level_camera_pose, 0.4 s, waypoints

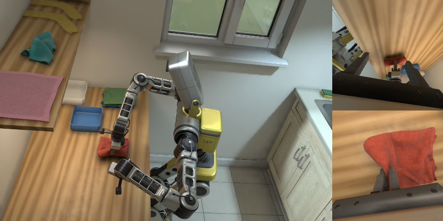R -100 1379 1244, -16 98 9, -5 -10 99, 9. L -38 1243 978, -7 86 50, -95 -21 22, 90. Base. Camera 2226, 9 64 76, 99 -14 0
R475845561484598509495490599009 L490811495493586550405479522090 B500500500

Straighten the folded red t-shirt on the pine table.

R474815586484599500495499600005 L491811494
